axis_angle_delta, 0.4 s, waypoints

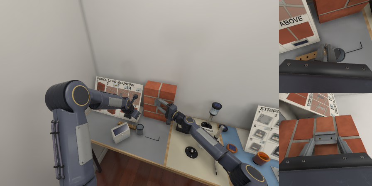R 696 100 183, 52 85 0, -1 1 100, 63. L 585 240 130, 47 -16 -87, -37 -93 -2, 8. Base. Camera 56 29 746, 76 27 -59, 33 -94 0

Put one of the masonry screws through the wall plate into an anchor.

right position: 0.1 0.0 0.0; rotation: 0.17 0.55 -0.81 0.3; gripper: 5.3
left position: 0.9 -4.6 2.7; rotation: 0.13 -0.93 -0.34 25.5; gripper: 0.0
base: 0.0 0.0 0.0
